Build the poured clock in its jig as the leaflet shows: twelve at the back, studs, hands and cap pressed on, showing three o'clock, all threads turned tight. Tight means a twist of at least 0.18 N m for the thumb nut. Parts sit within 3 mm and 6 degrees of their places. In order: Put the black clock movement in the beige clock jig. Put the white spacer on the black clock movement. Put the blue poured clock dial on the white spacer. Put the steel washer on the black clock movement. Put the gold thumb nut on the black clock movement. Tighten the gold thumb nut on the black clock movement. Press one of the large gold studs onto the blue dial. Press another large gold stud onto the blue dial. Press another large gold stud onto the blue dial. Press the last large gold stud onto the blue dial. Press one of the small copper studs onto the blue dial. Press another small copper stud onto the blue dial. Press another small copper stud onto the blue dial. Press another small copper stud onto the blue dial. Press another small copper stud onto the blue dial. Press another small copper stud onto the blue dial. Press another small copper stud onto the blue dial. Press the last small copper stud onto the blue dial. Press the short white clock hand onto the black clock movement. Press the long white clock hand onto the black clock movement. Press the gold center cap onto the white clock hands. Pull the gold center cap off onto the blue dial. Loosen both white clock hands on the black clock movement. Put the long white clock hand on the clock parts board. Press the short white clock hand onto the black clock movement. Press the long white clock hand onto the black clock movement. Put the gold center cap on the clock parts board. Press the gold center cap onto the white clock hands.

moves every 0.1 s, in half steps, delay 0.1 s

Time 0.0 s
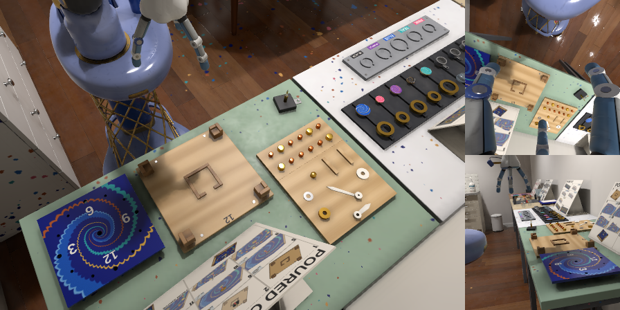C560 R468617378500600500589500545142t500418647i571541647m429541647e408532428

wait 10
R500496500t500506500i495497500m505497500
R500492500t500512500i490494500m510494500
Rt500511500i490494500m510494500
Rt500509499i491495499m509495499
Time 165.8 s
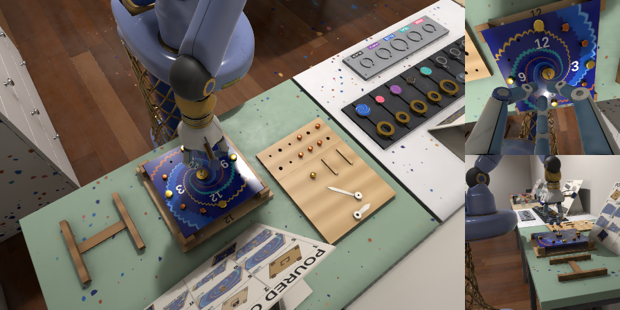C560 R487657336500600500401500515018t500483646i515508646m485509647e515541392

R620500529
R620504529
R622508528
R620518527
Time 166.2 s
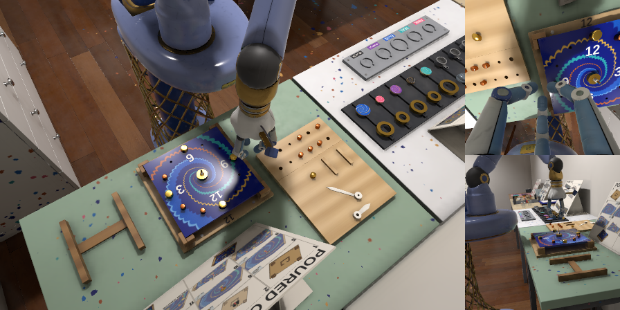C560 R513657342499600500401500515018t500483646i515508647m485509647e525543405

R615526526
R604542524e543544524
R586554519e542550514
R554554510
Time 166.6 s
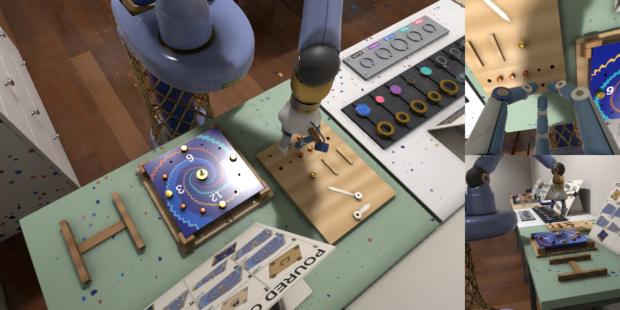C560 R538663348499600500401499515019t500483646i515508647m485509647e534551413

R525544505
R506526500
hold
R498500501
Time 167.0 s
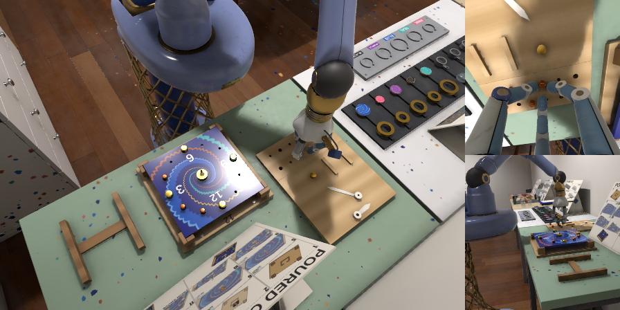C560 R546672349500600500401500515019t500483646i515508647m485509647e539558413

hold
hold
hold
R500510500
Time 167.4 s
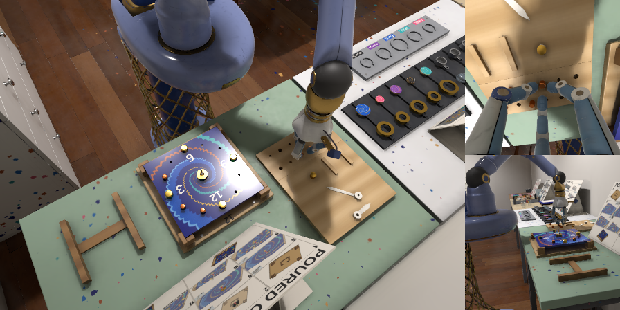C560 R546672349500600500401500515019t500483646i515508647m485509647e539558413

R498520501t500502500i498499500m502499500
R498522501t500504500i496498500m504498500
R500520500t500504500m504498500
R500512500t500504500i496498500m504498500
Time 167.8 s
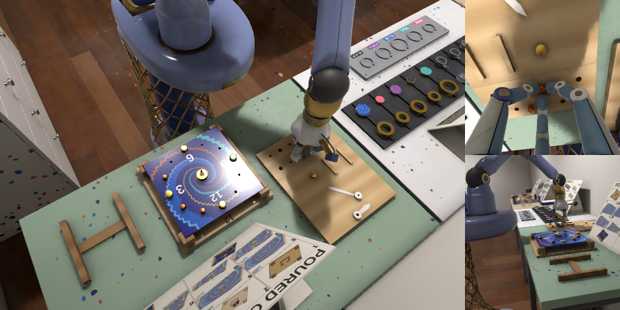C560 R546675349500600500401500515015t500484646i514508647m486508647e540560411

Rt500502499i497498498m503498498
Rt500505498i493496496m507496496
Rt500507496i490494494m510494494
hold
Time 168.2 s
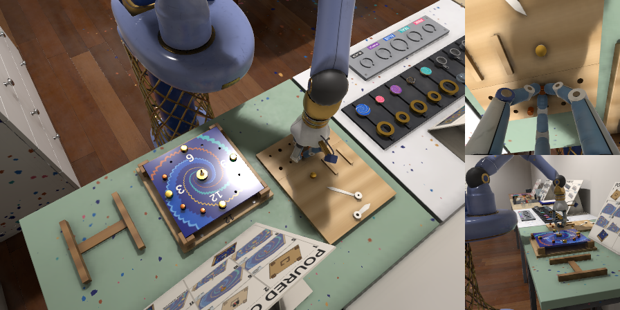C560 R546677349500600500401500515009t500487646i510506646m489506646e540560411

hold
R497478499t500507497
R487458498
R453452496
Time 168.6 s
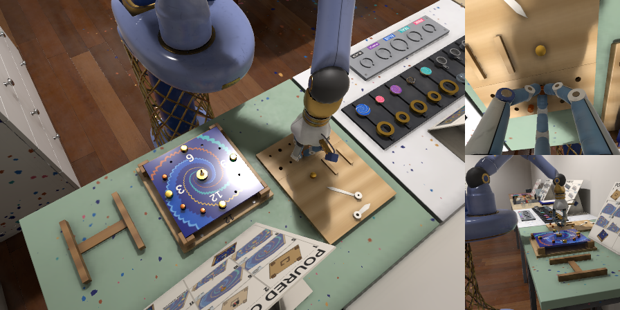C560 R545674349500600500401500516007t500488646i510506646m490506646e539559411

R418454493
R391464488e462456481
R378476486e463464470
R372488486
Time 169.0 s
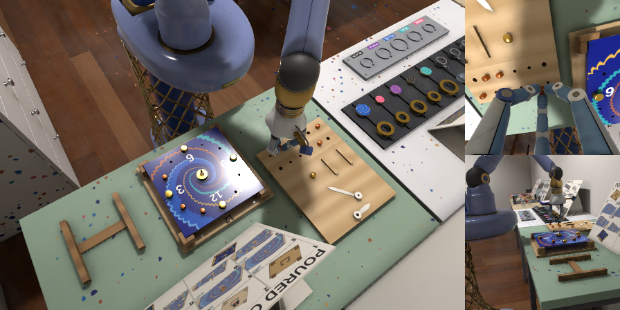C560 R530666348501600499401501515007t500488646i510506646m490506646e532549410

R370494487
R372498486
R370498487
R372500486
